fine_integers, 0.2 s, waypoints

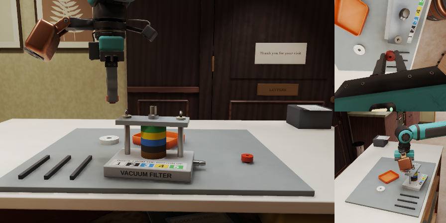R 798 36 163, 0 0 -100, -97 25 0, 24. Base. Camera 219 211 231, 87 -47 -17, -47 -88 0
79799,3647,16322,19221,-24828,22,2410,0,0,0

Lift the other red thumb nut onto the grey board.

84391,6131,14564,16513,-26690,10,0,7,4,-1
